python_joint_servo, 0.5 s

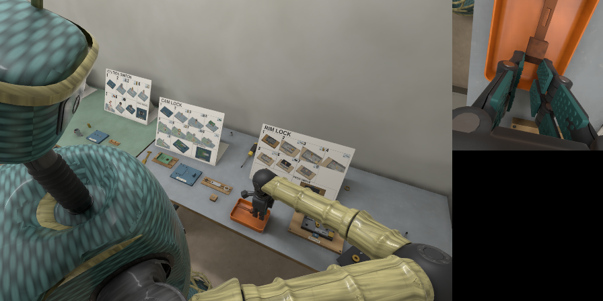R joints 87 27 67 120 75 71 -22, 536 25 69, 0 0 -100, 88 47 0, 19. Torso joints 805. Base. Camera 152 -338 976, 37 60 -71, 83 -56 -3
arm.servo_j([1.525, 0.470, 1.177, 2.095, 1.314, 1.234, -0.378])
arm.gripper.move(0.019)
torso.move(0.805)
base.move(0.000, 0.000, 0.000)

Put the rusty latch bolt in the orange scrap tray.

arm.servo_j([1.480, 0.458, 1.137, 2.060, 1.256, 1.197, -0.345])
arm.gripper.move(0.010)
